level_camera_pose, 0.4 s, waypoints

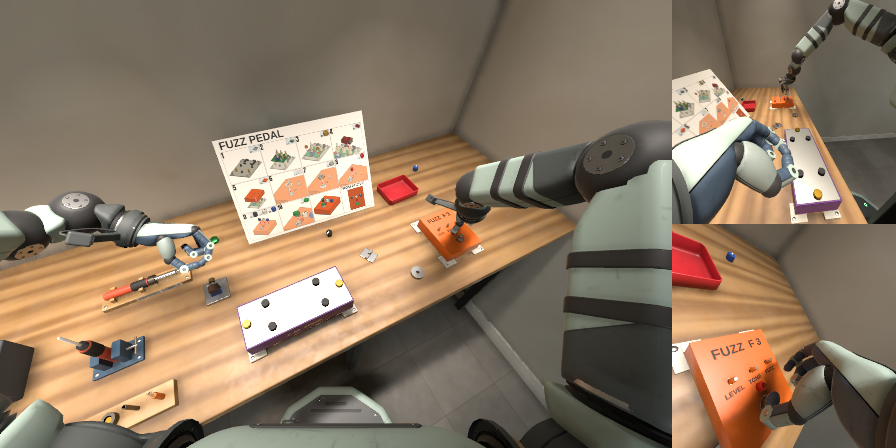R 347 566 443, 1 100 -1, 71 0 71, 21, tips 14 15 91, 14 61 91, 5 37 63, -9 33 55. L -241 414 226, 51 66 -56, -75 1 -66, 0, tips 14 -33 90, 16 -43 91, 6 -37 57, -8 -35 51. Base. Head 0 52. Camera 646, 0 79 62, 100 0 0
R587642361501600499571500571021t500500500i500500500m500500500r500500500 L440604306551566444425501434000t500500500i500500500m500500500r500500500 B500500500 E500500

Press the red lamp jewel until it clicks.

R587642361501600499571500571013t500504499i500492500 L440604307t501497499i500501499
